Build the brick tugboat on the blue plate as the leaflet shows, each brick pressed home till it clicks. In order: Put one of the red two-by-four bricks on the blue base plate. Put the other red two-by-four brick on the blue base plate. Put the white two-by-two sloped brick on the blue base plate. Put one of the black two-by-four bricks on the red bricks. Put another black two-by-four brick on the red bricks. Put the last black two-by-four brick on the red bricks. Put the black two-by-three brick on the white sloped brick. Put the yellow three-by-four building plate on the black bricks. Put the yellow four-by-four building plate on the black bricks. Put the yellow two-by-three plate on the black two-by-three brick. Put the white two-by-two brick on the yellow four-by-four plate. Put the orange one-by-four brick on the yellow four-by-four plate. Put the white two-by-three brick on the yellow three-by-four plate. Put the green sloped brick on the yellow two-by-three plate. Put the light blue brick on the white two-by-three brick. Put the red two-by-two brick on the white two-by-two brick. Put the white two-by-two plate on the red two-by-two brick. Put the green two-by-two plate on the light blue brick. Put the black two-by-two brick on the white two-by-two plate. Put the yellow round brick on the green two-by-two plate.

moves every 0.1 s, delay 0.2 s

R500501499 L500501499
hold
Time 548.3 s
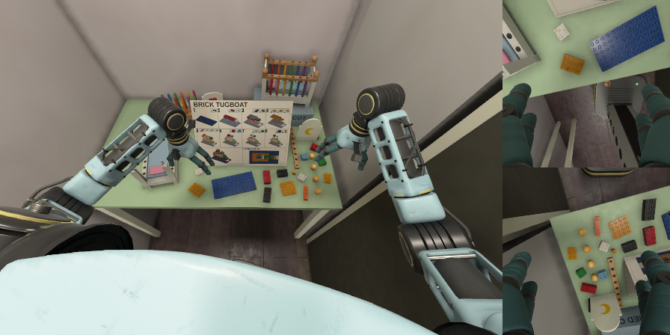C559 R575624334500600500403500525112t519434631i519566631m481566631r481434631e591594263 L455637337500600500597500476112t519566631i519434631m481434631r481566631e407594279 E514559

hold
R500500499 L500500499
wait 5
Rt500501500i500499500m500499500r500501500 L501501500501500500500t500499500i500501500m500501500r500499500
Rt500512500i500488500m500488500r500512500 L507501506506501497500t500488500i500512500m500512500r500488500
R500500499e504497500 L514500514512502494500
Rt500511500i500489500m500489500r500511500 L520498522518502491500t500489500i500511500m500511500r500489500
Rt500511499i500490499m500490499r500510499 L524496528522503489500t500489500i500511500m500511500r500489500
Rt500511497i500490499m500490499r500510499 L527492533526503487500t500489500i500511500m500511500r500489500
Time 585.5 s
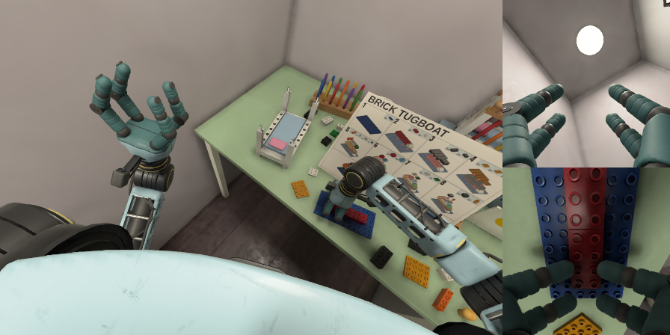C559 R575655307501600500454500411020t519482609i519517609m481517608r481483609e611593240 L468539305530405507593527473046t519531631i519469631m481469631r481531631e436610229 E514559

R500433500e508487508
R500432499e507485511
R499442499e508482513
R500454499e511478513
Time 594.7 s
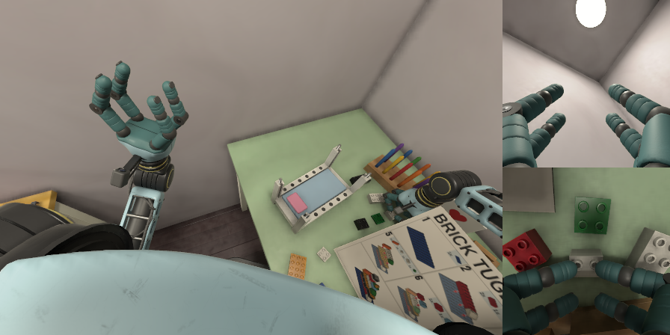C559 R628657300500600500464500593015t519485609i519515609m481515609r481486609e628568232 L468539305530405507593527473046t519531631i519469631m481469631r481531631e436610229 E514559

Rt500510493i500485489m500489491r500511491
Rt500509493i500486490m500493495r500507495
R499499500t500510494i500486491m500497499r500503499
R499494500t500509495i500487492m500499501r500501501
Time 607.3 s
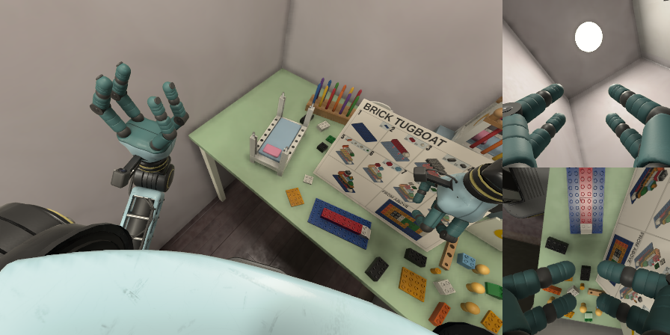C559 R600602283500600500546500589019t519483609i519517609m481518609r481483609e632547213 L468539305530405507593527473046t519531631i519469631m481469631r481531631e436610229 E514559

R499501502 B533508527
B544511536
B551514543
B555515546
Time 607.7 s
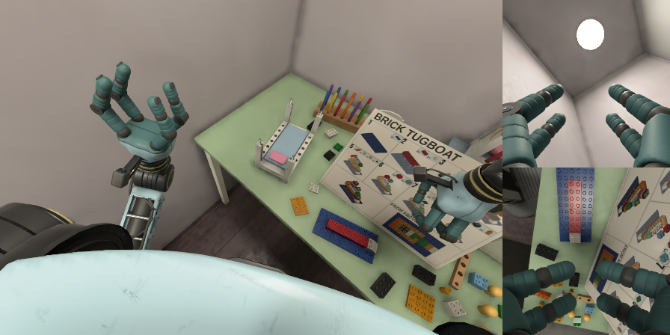C559 R600602283500600501546500589019t519483609i519517609m481518609r481483609e631547210 L468539305530405506593527473046t519531631i519469631m481469631r481531631e436610229 E514559

B555515546
B552514543
B544511537
B534508528
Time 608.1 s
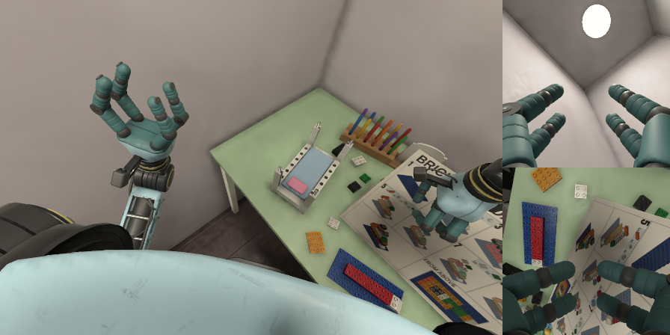C559 R600602282500600500546500589019t519483609i519517609m481518609r481483609e631547208 L468539305530405507593527473046t519531631i519469631m481469631r481531631e436610227 E514559

B521505517
hold
hold
hold
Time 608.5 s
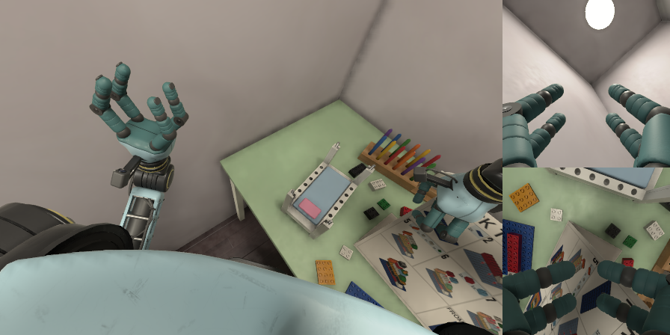C559 R600602282500600500546500589019t519483609i519517609m481518609r481483609e632547211 L468539304530405507592527473046t519531631i519469631m481469631r481531631e436610227 E514559

hold
hold
hold
hold
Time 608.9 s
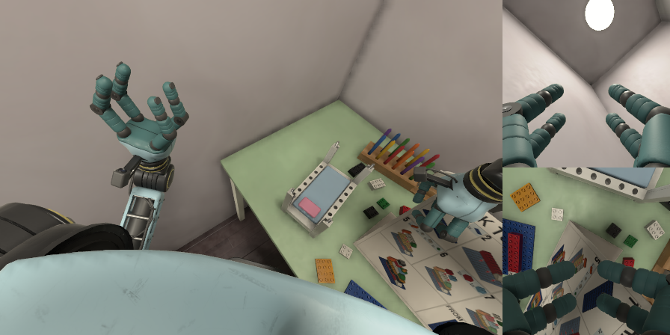C559 R600602283500600500546500589019t519483609i519517609m481518609r481483609e632547213 L468539305530405507593527473046t519531631i519469631m481469631r481531631e436610229 E514559

hold
hold
hold
R500491503500498500500
R501483509500496500500
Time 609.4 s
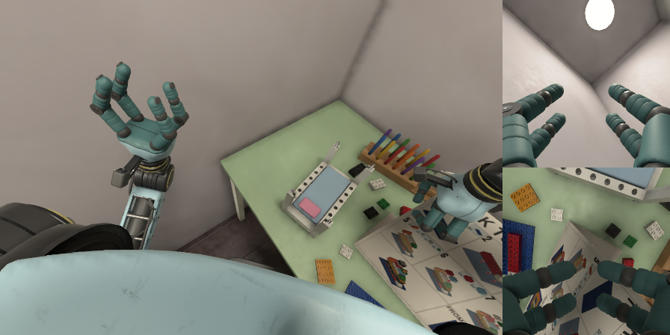C559 R600602283500600500546500589019t519483609i519517609m481518609r481483609e632547213 L468539305530405507593527473046t519531631i519469631m481469631r481531631e436610229 E514559

R503485522500490500500
R505495537500484500500
R508510556500476500500
R510521570500469500500
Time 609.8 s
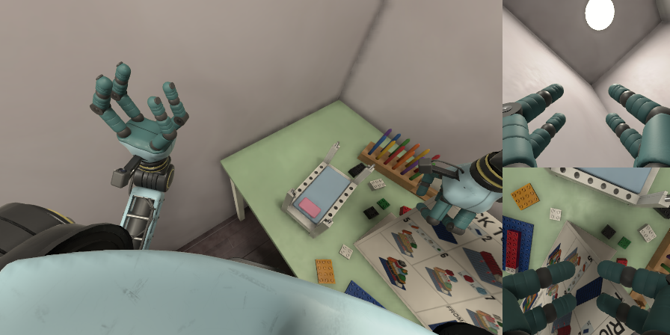C559 R601598287500600500540500592019t519483609i519517609m481518609r481483609e632548216 L468539305530405507593527473046t519531631i519469631m481469631r481531631e436610229 E514559

R511531579500465499500
R511537581501464499500
R511544579501465499500e474523564
R510550574502467499500e470519559
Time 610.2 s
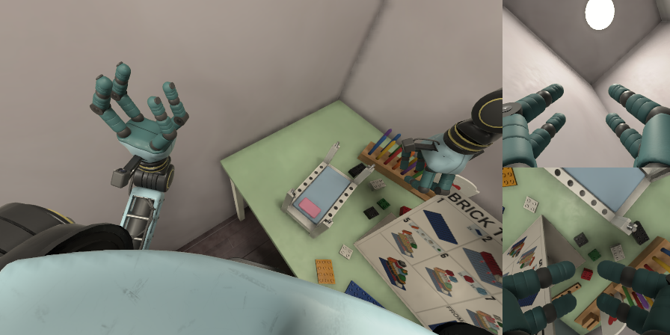C559 R604604309499600499508501600019t519483609i519517609m481518609r481483609e630557235 L468539305530405507593527473046t519531631i519469631m481469631r481531631e436610229 E514559

R509561563502472499500e468518552
R508570552502476499500
R506573540502482498500
R505570530502486498500
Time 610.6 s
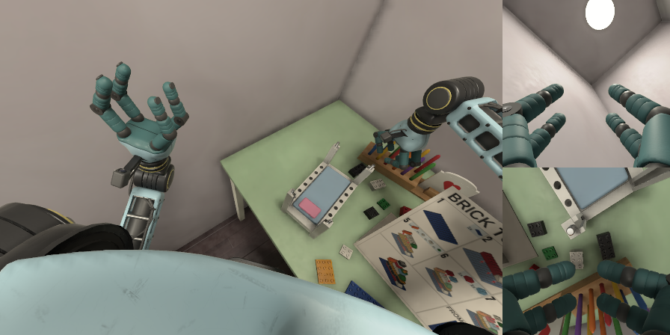C559 R608621332498600498473501596019t519483609i519517609m481518609r481483609e621564256 L468539305530405507593527473046t519531631i519469631m481469631r481531631e436610229 E514559

R503562519502491498500
R502553511502494499500
R501544505502497499500
R501536502
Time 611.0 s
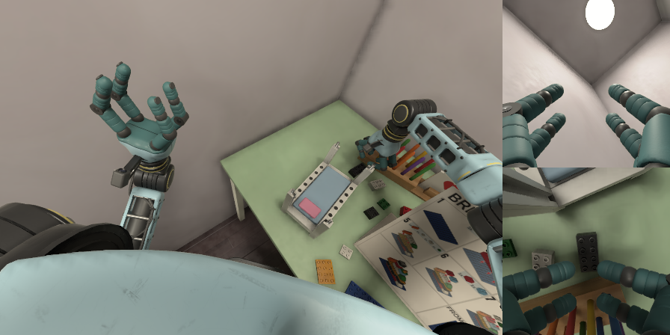C559 R609643342499600498458501591019t519483609i519517609m481518609r481483609e609571267 L468539305530405507593527473046t519531631i519469631m481469631r481531631e436610229 E514559

R501524500
hold
hold
hold
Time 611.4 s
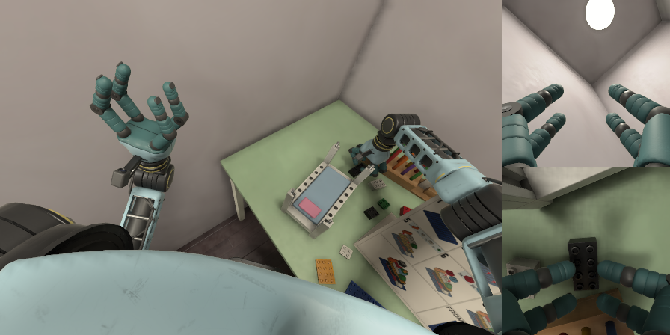C559 R609654343500600500457500590019t519483609i519517609m481518609r481483609e603576271 L468539305530405507593527473046t519531631i519469631m481469631r481531631e436610229 E514559

hold
R500505500
R500510500
R499511500
R499510499
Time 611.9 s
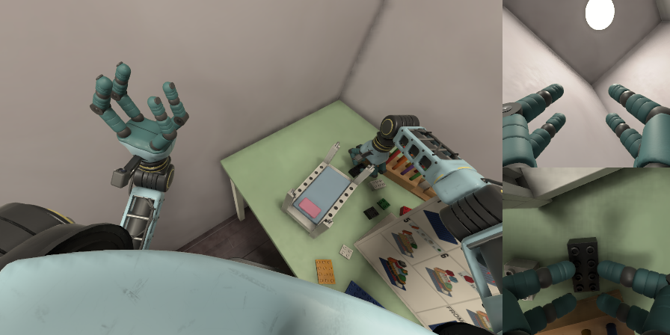C559 R610654343500600500457500590019t519483609i519517609m481518609r481483609e603576271 L468539305530405507593527473046t519531631i519469631m481469631r481531631e436610229 E514559

R499507499
R500506499t500504500i500495499m500495500r500505500
Rt500503498i500494496m500495497r500505497
Rt500508495i500487491m500487492r500512492
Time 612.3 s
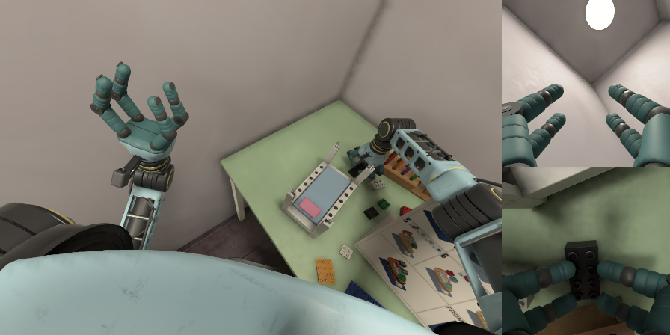C559 R610657343500600500457500590019t519483609i519517609m481518609r481483609e601577272 L468539305530405507593527473046t519531631i519469631m481469631r481531631e436610229 E514559

Rt500511492i500483486m500482485r500518486
Ri500487490m500483486r500518486
R500500499t500507496i500493497m500485489r500515490
R500494499t500495505i500510509m500507508r500492508
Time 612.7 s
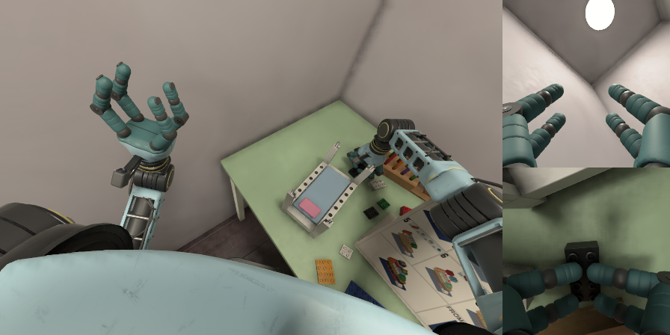C559 R610658343500600500457500590000t519491605i519506602m481512607r481488606e600577272 L468539305530405507593527473046t519531631i519469631m481469631r481531631e436610229 E514559

R500483499
R500472499r500493506
R500455499t500498501i500504503
R499440499m500502501e526477490
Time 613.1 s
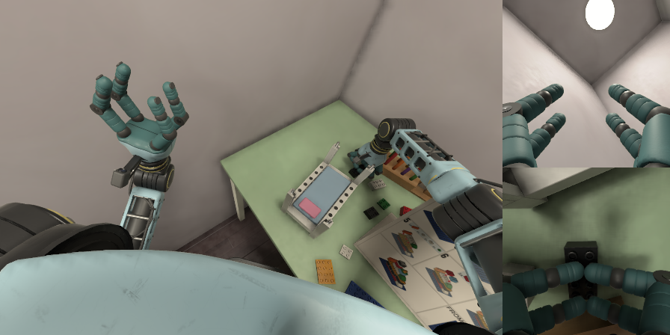C559 R610656343500600500457500590003t519489608i519509606m481509607r481491607e602577271 L468539305530405507593527473046t519531631i519468631m481469631r481531631e436610229 E514559

R499429500
R500426499
R500431499
R500439498
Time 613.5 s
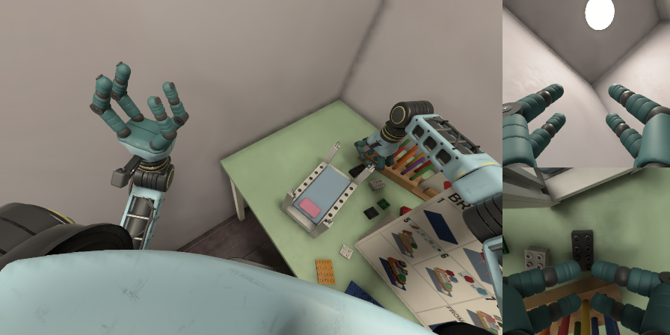C559 R609639343500600501457500590009t519487609i519512609m481512609r481487609e609571268 L468539305530405507593527473046t519531631i519469631m481469631r481531631e436610229 E514559

R499453498
R499465499
R500479499
hold
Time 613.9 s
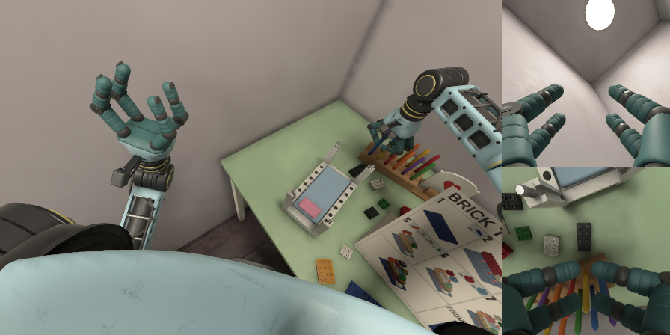C559 R610618343500600501457500590009t519487609i519512609m481513609r481487609e614564267 L468539305530405507593527473046t519531631i519469631m481469631r481531631e436610229 E514559

hold
hold
hold
hold
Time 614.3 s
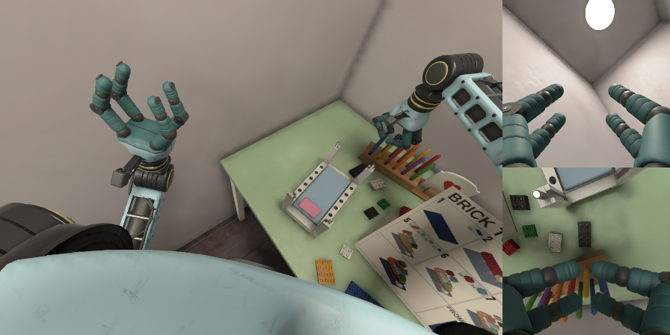C559 R610613343500600500457500590009t519487609i519512609m481513609r481487609e614562267 L468539305530405507593527473046t519531631i519469631m481469631r481531631e436610229 E514559

hold
R499501499
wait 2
R500513498t500495500i500505500m500505500r500495500
R500529498
R500550498500499500500
R500565498e491521500
R501569498e488523502
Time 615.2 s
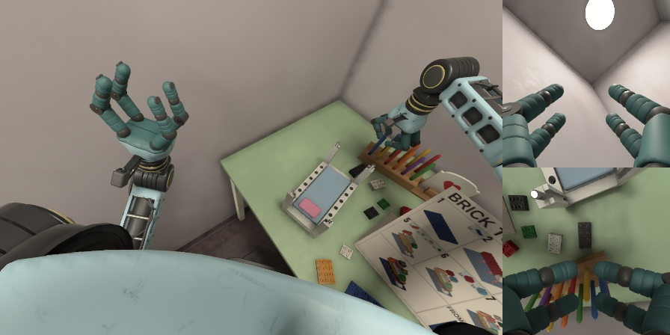C559 R610616343500600500457500590016t519484609i519516609m481516609r481484609e614563267 L468539305530405507593527473046t519531631i519468631m481469631r481531631e436610229 E514559

R501566498e486522503
R501557498e486519504
R500549498501499500500
R500540499
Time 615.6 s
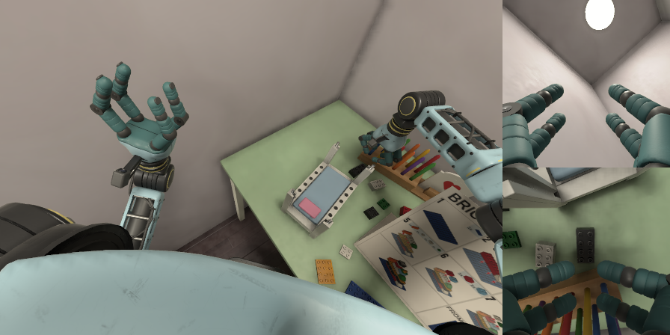C559 R610637343500600499456500590019t519483609i519517609m481518609r481482609e610570267 L468539305530405507593527473046t519531631i519469631m481469631r481531631e436610229 E514559

R500532499
R500521499
hold
hold
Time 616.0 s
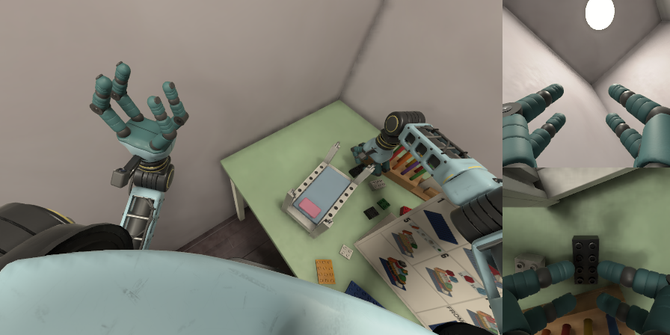C559 R610651342499600500455500589019t519482609i519517609m481518609r481482609e605575269 L468539305530405507593527473046t519531631i519468631m481469631r481531631e436610229 E514559

hold
hold
R500505499
R499509499
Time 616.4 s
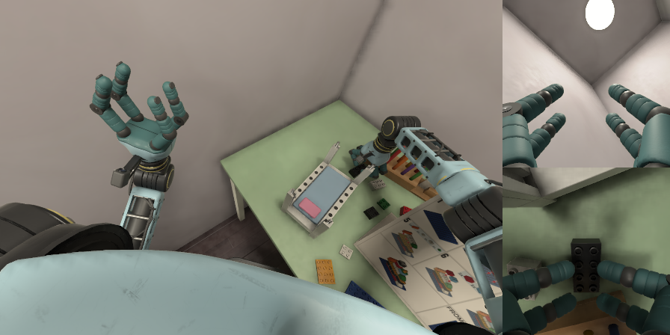C559 R610654342500600500455500589019t519482609i519517609m481518609r481482609e604576270 L468539305530405507593527473046t519531631i519469631m481469631r481531631e436610229 E514559

R499510500
R499509500
R500507499
R500506499t500505500i500495500m500495500r500505500
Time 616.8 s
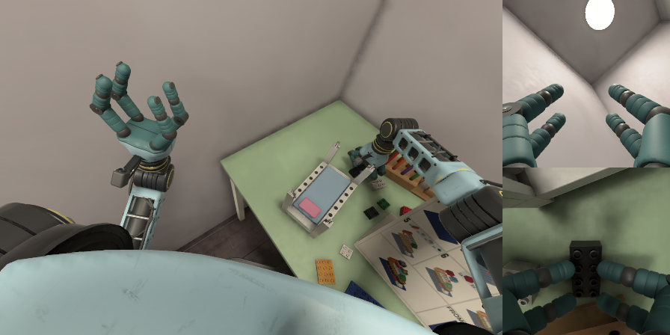C559 R610656342500600500455500589019t519482609i519517609m481518609r481482609e603577270 L468539305530405507593527473046t519531631i519469631m481469631r481531631e436610229 E514559

Rt500504498i500494497m500494497r500506497
Rt500504500i500496500m500496500r500504500
Rt500502498i500497497m500496497r500504497
Ri500496497m500495497r500505497
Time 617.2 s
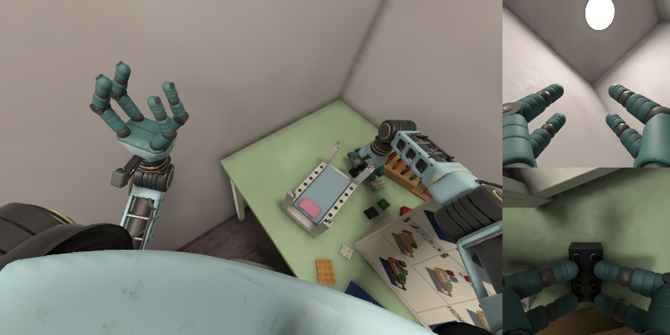C559 R610658342500600500455500589013t519486609i519514609m481515609r481485609e602577271 L468539305530405507593527473046t519531631i519469631m481469631r481531631e436610229 E514559

R500499499t500503497m500494496r500506496
R500494499i500495497
R500484499m500493496r500507496
R500472500t500504498i500494496m500493495r500508495
R500455499i500493496m500492495
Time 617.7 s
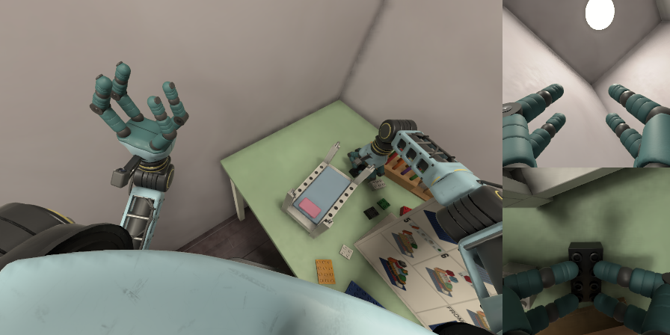C559 R610657342500600500455500589013t519486608i519514608m481515609r481485609e602577270 L468539305530405507593527473046t519531631i519469631m481469631r481531631e436610229 E514559

R499440499t500505497i500493495m500491494r500509494
R499429499i500492495e523474491
R499426499i500491494m500490493r500510493e520470493
R500430499
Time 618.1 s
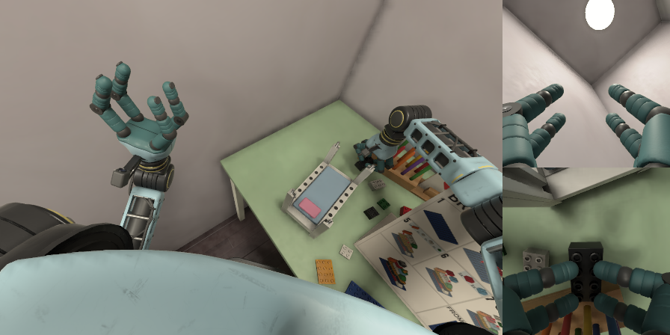C559 R610642342500600501455499589013t519486608i519514608m481515609r481485609e608573268 L468539305530405507593527473046t519531631i519469631m481469631r481531631e436610229 E514559

R500439498499500500500t500506496i500490493m500489492r500511492
R500452499
R499465499t500507495i500489492m500488491r500513491
R499480499
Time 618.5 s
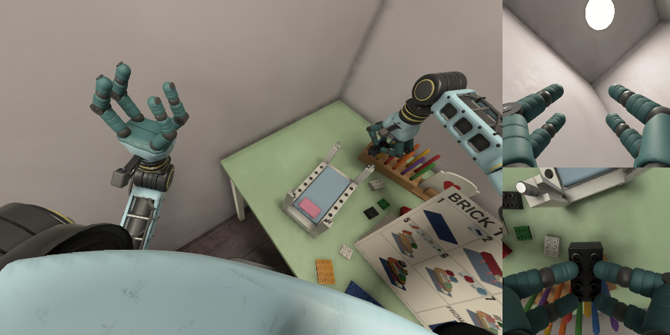C559 R610620342500600501455500589012t519486608i519514608m481515609r481485609e614564266 L468539305530405507593527473046t519531631i519469631m481469631r481531631e436610229 E514559

Rm500487490r500513490
R500497499t500506496i500491494m500489492r500511492
hold
hold
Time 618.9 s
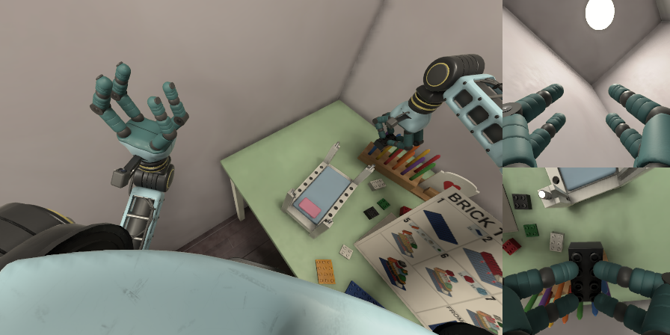C559 R610613342500600500455500589012t519486608i519514608m481515609r481485609e615561266 L468539305530405507593527473046t519531631i519469631m481469631r481531631e436610229 E514559

hold
B498497498
B492489490
B484478480
B475467470
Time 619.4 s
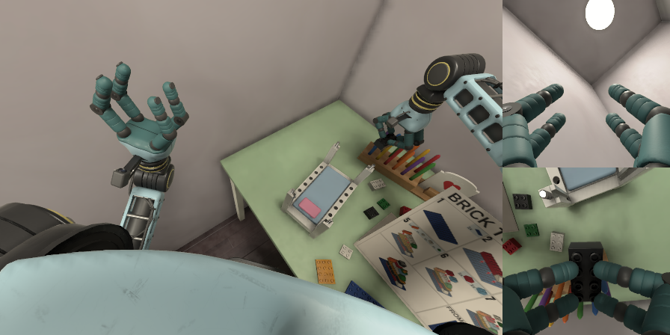C559 R610613342500600500455500589012t519486608i519514608m481515609r481485609e615561266 L468539305530405507593527473046t519531631i519469631m481469631r481531631e436610228 E514559

B468458462
B464453456
B462451454
B463452456
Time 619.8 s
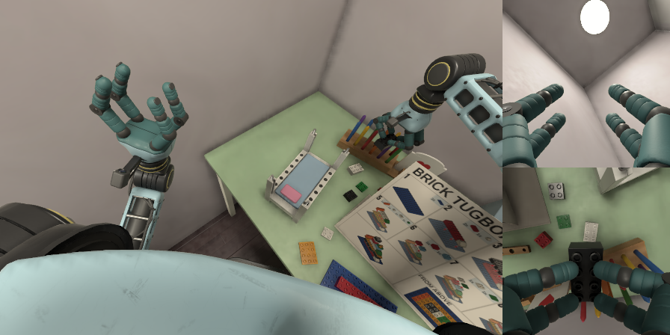C559 R610613342500600500455500589012t519486608i519514608m481515609r481485609e615561265 L468539304530405507592527473046t519531631i519468631m481469631r481531631e436610228 E514559

B466456460
B472463465
B479472473
B488483484
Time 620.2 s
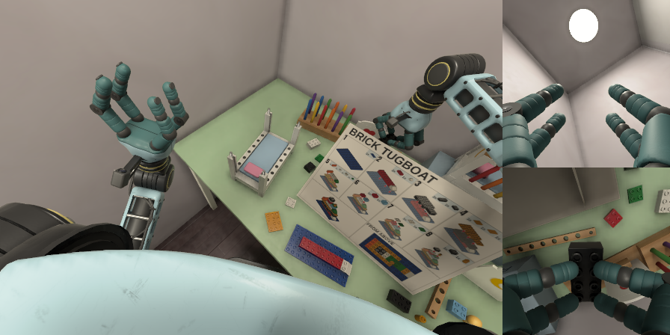C559 R610613342500600500455500589012t519486608i519514608m481515609r481485609e614561266 L468539305530405506592527473046t519531631i519469631m481469631r481531631e435610229 E514559

hold
hold
hold
hold
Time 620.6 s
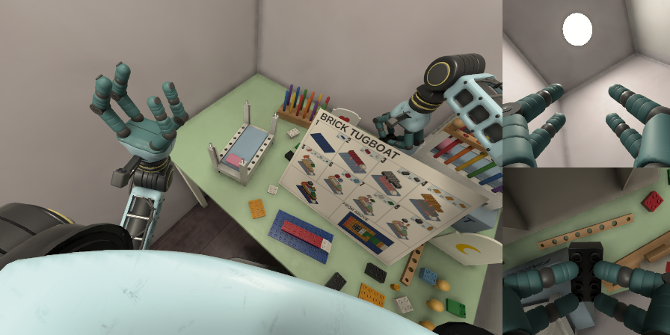C559 R610613343500600500455500589012t519486608i519514608m481515609r481485609e614561267 L468539305530405506593527473046t519531631i519469631m481469631r481531631e435610230 E514559

hold
hold
hold
hold
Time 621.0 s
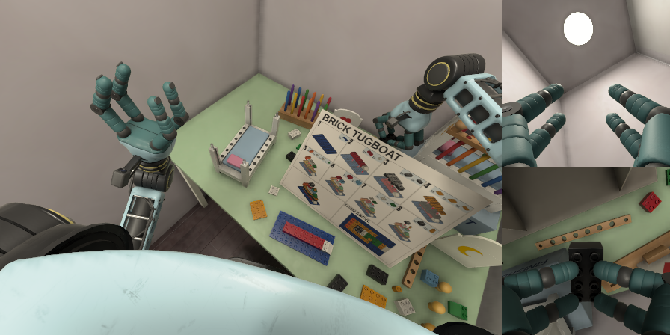C559 R610613342500600500455500589012t519486608i519514608m481515609r481485609e615561266 L468539305530405507592527473046t519531631i519468631m481469631r481531631e436610229 E514559

hold
hold
R498486498
R496469497500499500500
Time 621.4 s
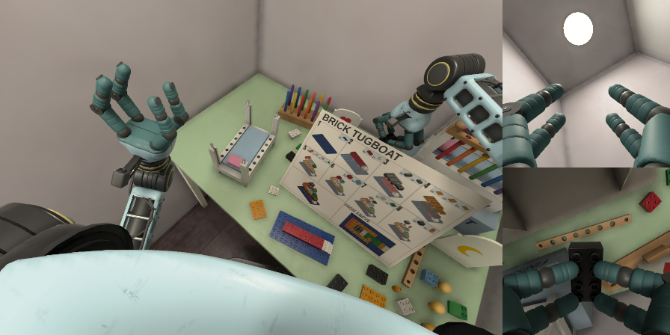C559 R610613342500600500455500589012t519486608i519514608m481515609r481485609e615561266 L468539305530405507593527473046t519531631i519469631m481469631r481531631e436610229 E514559

R490447492500498500500
R482434486500496500500t500506497i500490493m500488491r500512491
R470436476500493500500t500507496i500489492m500486489r500514489
R458446468500489500500t500508495i500487491m500485488r500515488e512479488
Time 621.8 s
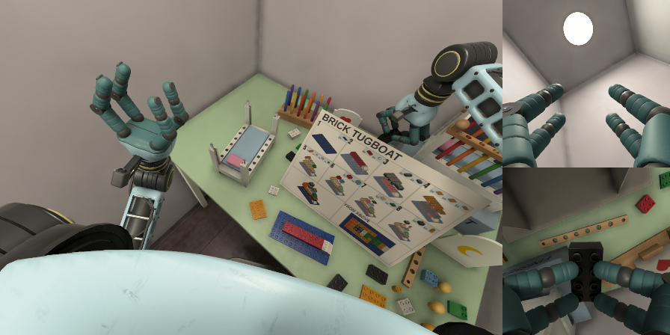C559 R609605342500600500454500589012t519486608i519514608m481515609r481485609e616559266 L468539305530405507593527473046t519531631i519468631m481469631r481531631e436610229 E514559

R445466458500486500500i500487490m500485487e514478485
R435485451499484500500e513483484
R431509447498484501500
R432527447498484501500
